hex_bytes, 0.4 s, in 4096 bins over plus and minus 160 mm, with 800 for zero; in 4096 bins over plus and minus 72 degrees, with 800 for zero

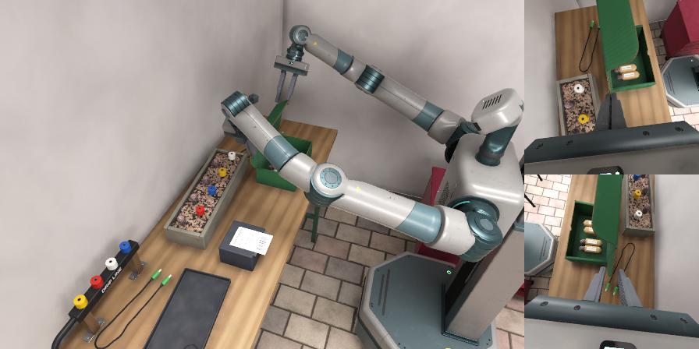R 73 759 1316, -26 90 -34, -91 -11 40, 30. L -44 786 1019, 14 92 38, 93 0 -36, 2. Base. Camera 1769, -1 66 75, 100 1 0

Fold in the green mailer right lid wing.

8028038D68707F97FFC487FB7FE7FF800800800FFB800800800
